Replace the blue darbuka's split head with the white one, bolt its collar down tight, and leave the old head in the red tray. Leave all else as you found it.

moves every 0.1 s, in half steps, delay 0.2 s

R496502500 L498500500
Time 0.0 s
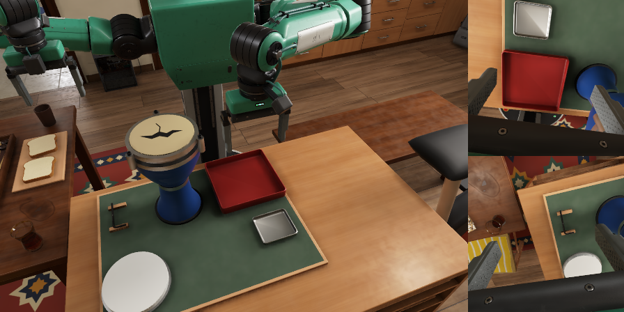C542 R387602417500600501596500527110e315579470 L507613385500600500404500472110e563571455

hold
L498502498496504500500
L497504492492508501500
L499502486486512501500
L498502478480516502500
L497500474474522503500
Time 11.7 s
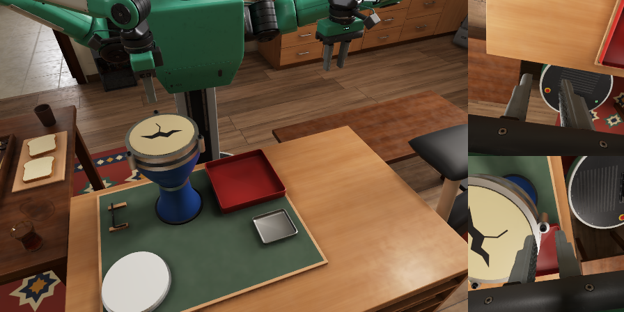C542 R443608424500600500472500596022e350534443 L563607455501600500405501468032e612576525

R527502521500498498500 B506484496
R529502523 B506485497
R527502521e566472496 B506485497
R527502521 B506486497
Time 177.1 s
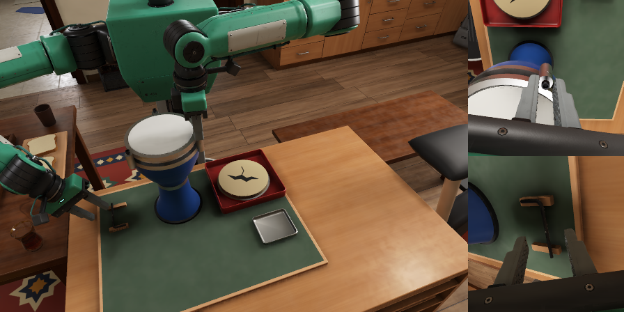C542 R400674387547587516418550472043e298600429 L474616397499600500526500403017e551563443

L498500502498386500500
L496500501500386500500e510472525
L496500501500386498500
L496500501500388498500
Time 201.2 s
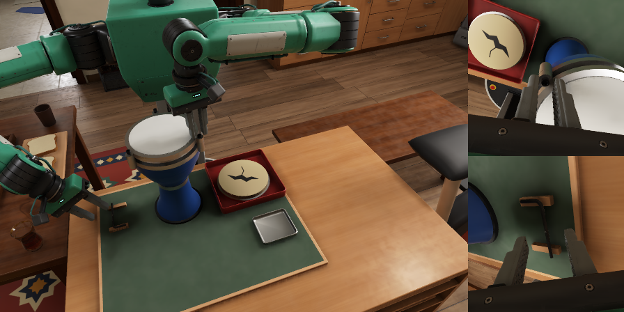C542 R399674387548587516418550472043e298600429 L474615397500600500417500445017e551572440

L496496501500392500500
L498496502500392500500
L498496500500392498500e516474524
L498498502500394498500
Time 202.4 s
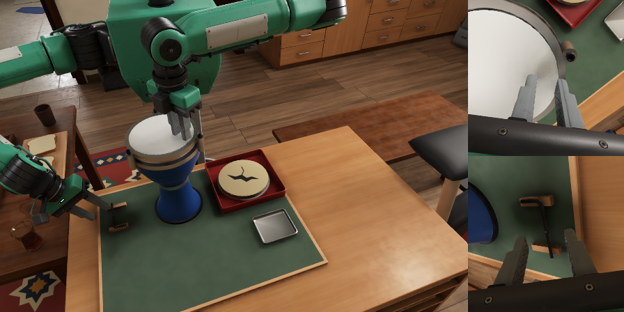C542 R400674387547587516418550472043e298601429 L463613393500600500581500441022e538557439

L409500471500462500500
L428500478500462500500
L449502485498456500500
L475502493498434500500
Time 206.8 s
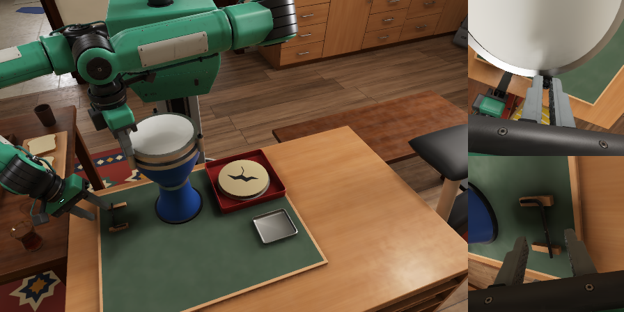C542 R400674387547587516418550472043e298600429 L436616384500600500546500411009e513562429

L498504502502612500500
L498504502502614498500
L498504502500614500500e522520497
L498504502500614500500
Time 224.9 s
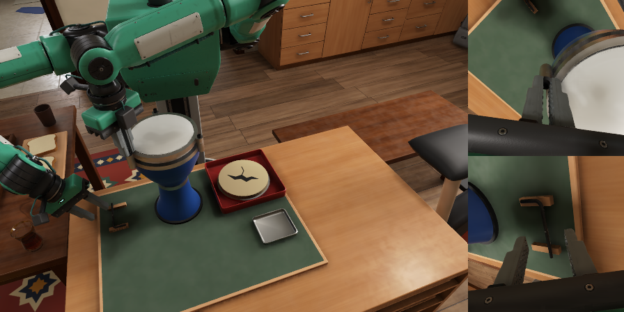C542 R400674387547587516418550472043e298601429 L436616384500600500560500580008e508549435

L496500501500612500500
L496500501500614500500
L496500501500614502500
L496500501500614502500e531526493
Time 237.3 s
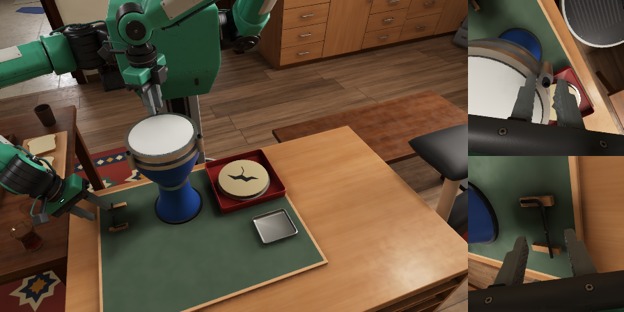C542 R400674387547587516418550472043e298600429 L444615424500600500537500593022e521529454

hold
L498504500
L498504500
L498504500
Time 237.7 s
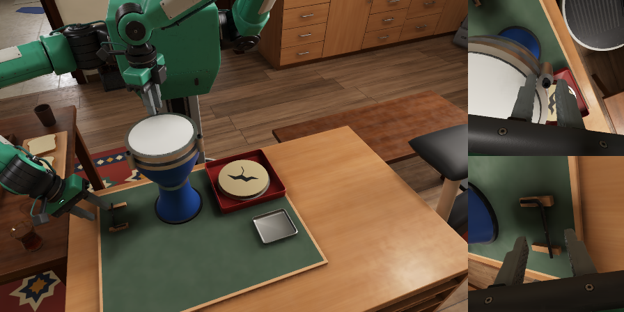C542 R400674387547587516418550472043e298600429 L444615424500600500531500595022e521528455

L498502500498500500478
hold
hold
hold
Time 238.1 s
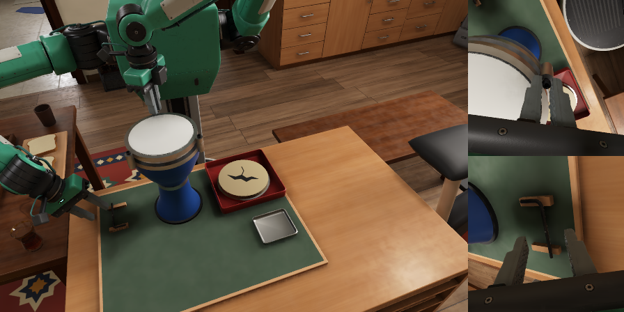C542 R400674387547587516418550472043e298600429 L444616424500600500531500595010e521529455

L496500501500502500500
L496502501500520500500
L496502501500542500500
L496502501500572500500
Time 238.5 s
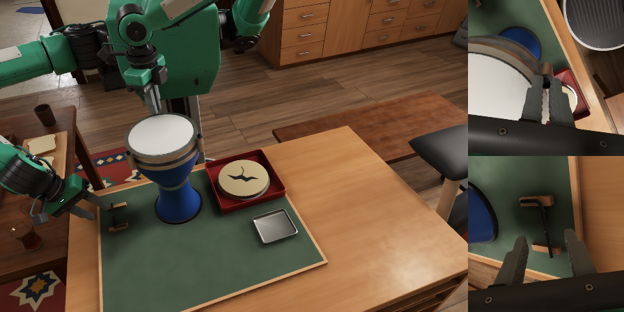C542 R400674387547587516418550472043e298600429 L444616424500600500532500595008e521529455

L496502503500598500500
L496502503502612502500
L496502503502614502500
L498502502500614500500
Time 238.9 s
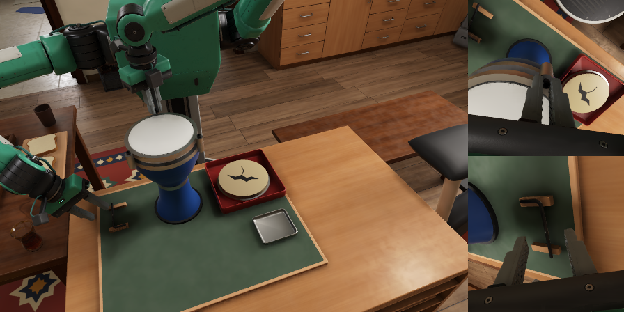C542 R400674387547587516418550472043e298600429 L444616424500600499580500560008e525535450

L498502502500612500500
L498502502500612500500e540550482
L498502502500614500500
L498502502500614500500
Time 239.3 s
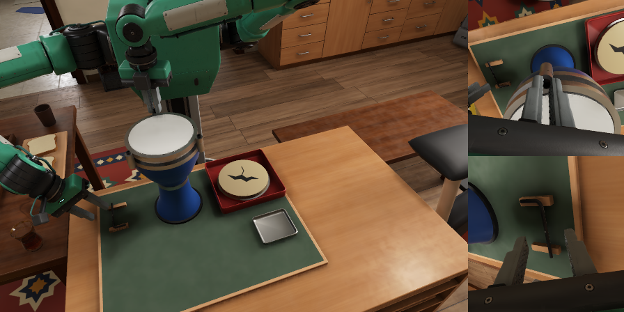C542 R399674387547587516418550472043e298600429 L444616424500600500598500482008e530547442

L498502502500614500500
L498502500500614500500e531548488
L498502500500612500500
L498502500500612500500
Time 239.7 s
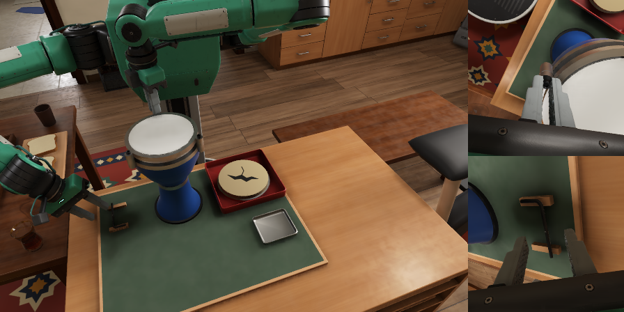C542 R399674387547587516418550472043e298600429 L444616424500600500561500421008e531557437

L498502500500614500500
L498502498500614500500e525542492
L498502498500614500500
L498502498500612500500
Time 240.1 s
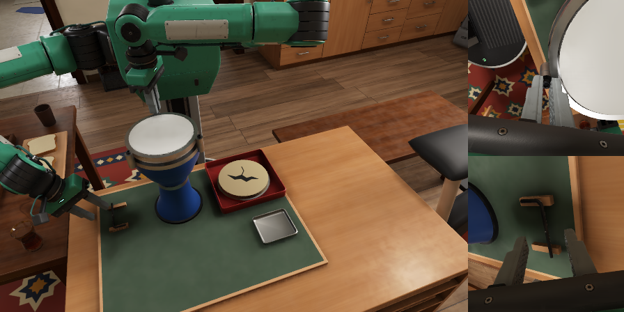C542 R400674387547587516418550472043e298601429 L444616424500600501473500404008e532566432

L498502498500612500500
L496502499498614500500e520540495
L496502499498614500500
L496502499498614500500e523508507
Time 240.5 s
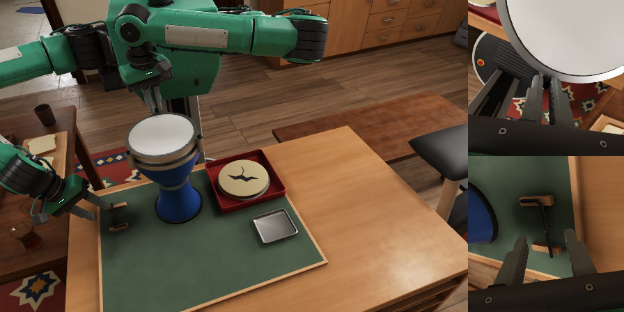C542 R400674387547587516418550472043e298601429 L444616424500600501411501455008e532574429

L496502499500614500500e528500510
L496502499500614500500e527506508
L496502499500608500500e526498510
L496502499498586500500
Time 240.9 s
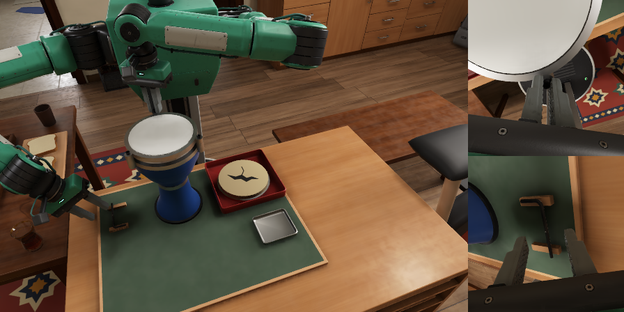C542 R400674387547587516418550472043e298601429 L444616424500600500407500536008e531577428

L496502499498560500510
L498502498498532500509
hold
L496500503
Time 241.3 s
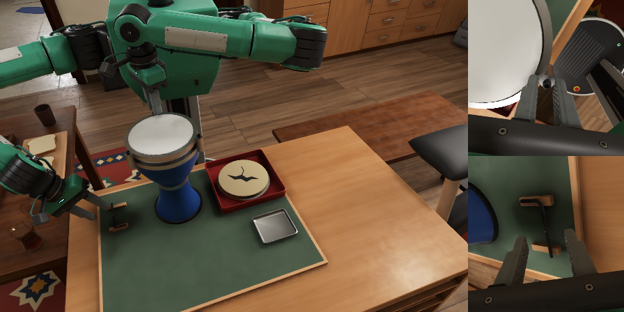C542 R400674387547587516418550472043e298601429 L444616424500600500440500580018e531578428

hold
hold
hold
L496502501500480500500
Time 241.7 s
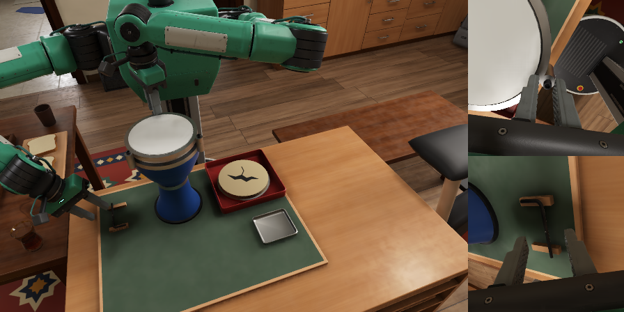C542 R400674387547587516418550472043e298601429 L444616424500600499441500581017e531578428

L496502501500456500500e528486514
L496500503500424500500
L498500502502400500500
L498502502502390500500e529470522
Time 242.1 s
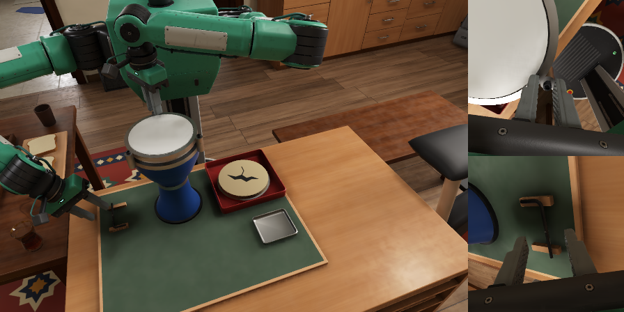C542 R400674387547587516418550472043e298601429 L444616424500600499425500566017e531576428

L498502500500388498500
L496500501500386498500
L496500501500386500500e526466525
L496500501500386500500
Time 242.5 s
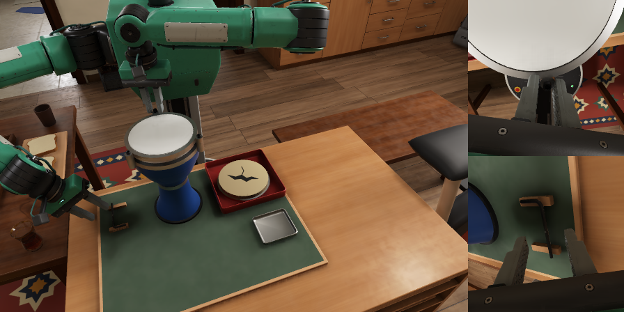C542 R400674387547587516418550472043e298601429 L444616424500600500400500503017e532568431

L498500502500386500500
L498502502500386500500e524462529
L496502501500388500500
L496500501500388500500
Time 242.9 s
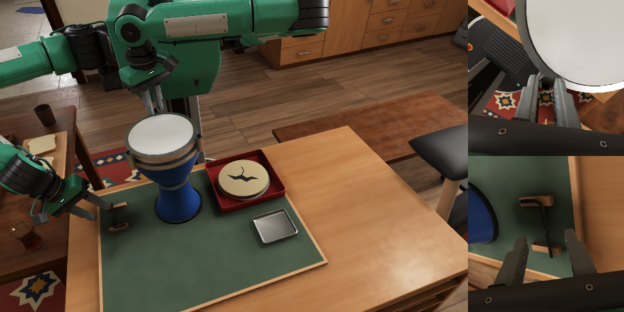C542 R400674387547587516418550472043e298601429 L444616424500600500431501428017e532560435

L496500501500386500500e517458534
L498500500500386498500
L496500503500386498500
L496502503500386500500e512456539
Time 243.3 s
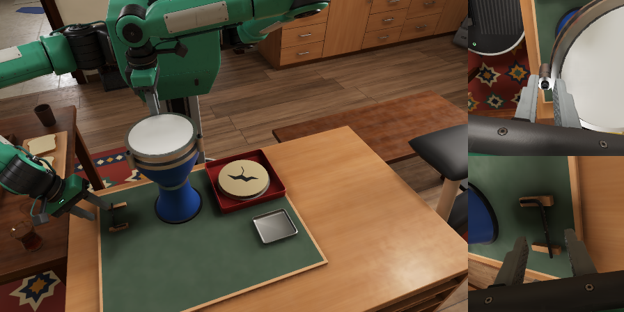C542 R400674387547587516418550472043e298601429 L444616424500600501517501401017e530551439

L498502500500388500500
L498500500500388498500
L496500501500386498500e500450544
L496500501500386498500
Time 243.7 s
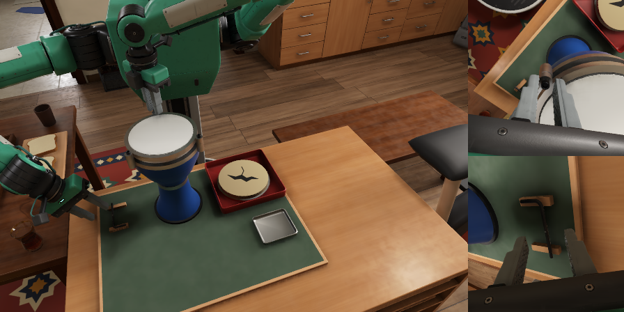C542 R400674387547587516418550472043e298601429 L444616424499600501578501437017e527541446

L496500501500386500500
L498502500500388500500
L498502502500388498500e483450553
L498500502500386498500
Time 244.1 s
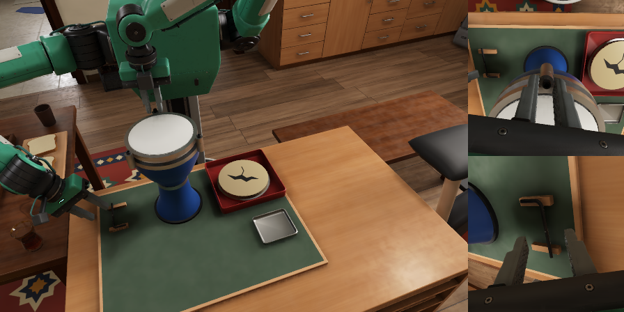C542 R399674387547587516418550472043e298601429 L443616424499600500597501526017e522530454

L496500501498390498500
L496500501500414500500
L498500500500440500500
L498502500500468500500
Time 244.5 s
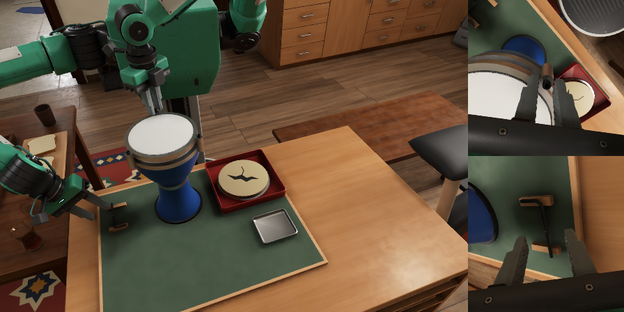C542 R399674387547587516418550472043e298600429 L444616424500600499549501587017e512520464

L498502500
hold
hold
L498500502
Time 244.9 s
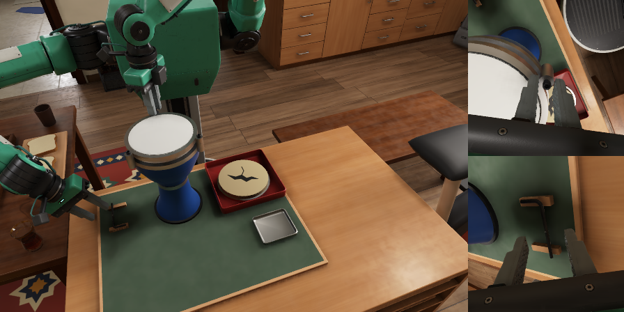C542 R400674387547587516418550472043e298601429 L444616424499600500530500595017e509517467

L499500504500506498483
L497500505500532498500
L496502503500564498500
L496502503500590500500
L496502503500606500500
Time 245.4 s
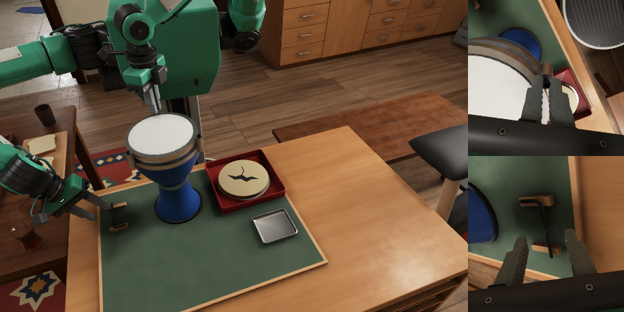C542 R399674387547587516418550472043e298600429 L444616424500600500539500592008e510518466

L496502503502614500500
L496502503502616500500e565552462
L496502503500614502500
L496502503500614502500
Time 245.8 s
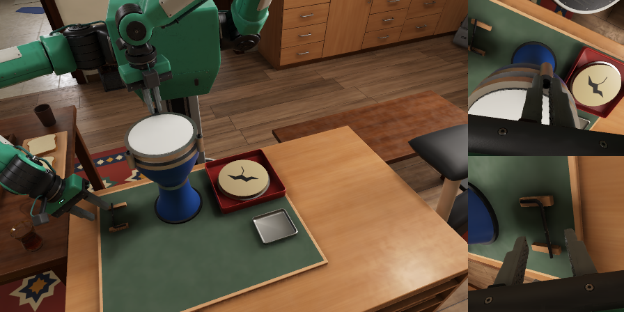C542 R400674387547587516418550472043e298600429 L444616424501600499590500543008e519526457

L496502503500614500500
L496502503502614500500e550554471
L496502503502614500500
L496502503500614500500
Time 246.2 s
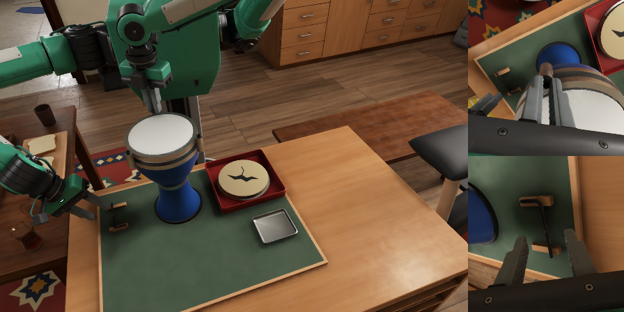C542 R400674387547587516418550472043e298601429 L444616424500600499593500462008e526537448

L496502503500612502500e543554478
L498502502500612502500
L498502502500614500500
L498502502500614500500e534552483
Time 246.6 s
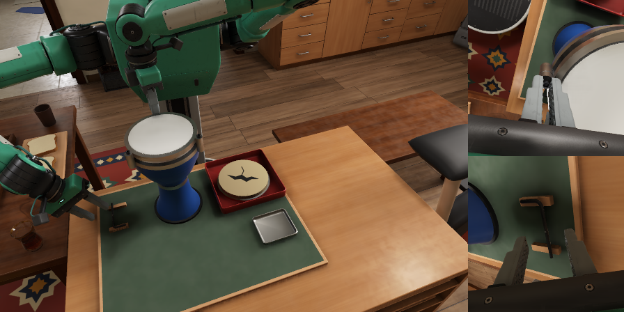C542 R400674387547587516418550472043e298601429 L444616424500600500535500406008e530547442

L496502503500614500500
L496502501500614500500
L496502501500612500500e527548488
L496502501500612500500
